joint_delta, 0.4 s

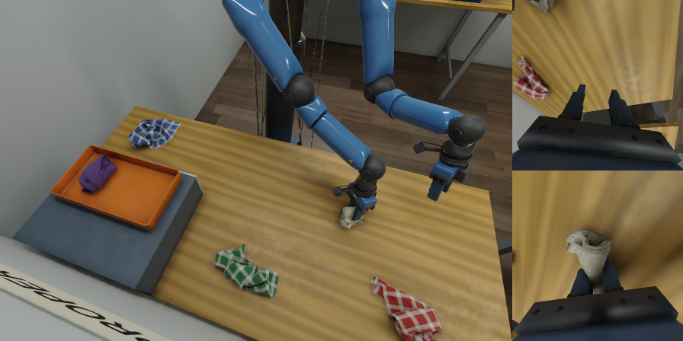R joints -36 44 31 -11 -66 -57, 601 111 23, 24 -5 -97, -96 -13 -23, 20. L joints 11 25 91 0 -98 15, 629 325 173, 31 6 -95, -43 90 -8, 44. Torso joints 728. Base. Camera 900 -262 885, -54 5 -84, 16 99 -4

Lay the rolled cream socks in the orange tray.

R501489527503484495494 B500500500
